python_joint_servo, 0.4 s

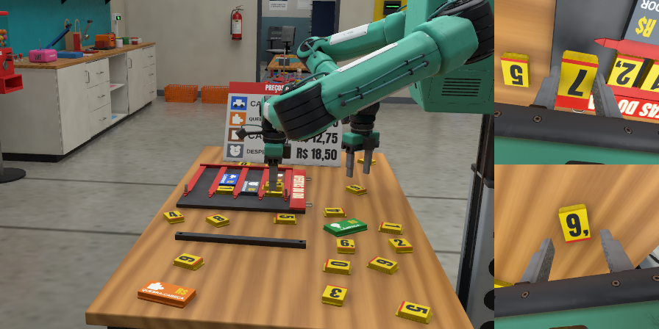R joints 73 32 -125 139 -135 76 -13, 251 -131 926, 1 -1 -100, -76 -65 0, 58. L joints 65 27 -93 104 -115 81 81, 492 55 932, 0 0 -100, 3 -100 0, 39. Torso joints 798. Base. Camera 376 1487 1403, 13 -95 -28, -99 -14 1
right.servo_j([1.270, 0.561, -2.189, 2.427, -2.359, 1.322, -0.223])
right.gripper.move(0.058)
left.servo_j([1.142, 0.464, -1.629, 1.807, -2.010, 1.421, 1.421])
left.gripper.move(0.039)
torso.move(0.798)
base.move(0.000, 0.000, 0.000)

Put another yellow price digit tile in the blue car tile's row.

right.servo_j([1.210, 0.557, -2.221, 2.344, -2.425, 1.274, -0.255])
left.servo_j([1.103, 0.448, -1.649, 1.755, -2.047, 1.380, 1.403])
left.gripper.move(0.029)
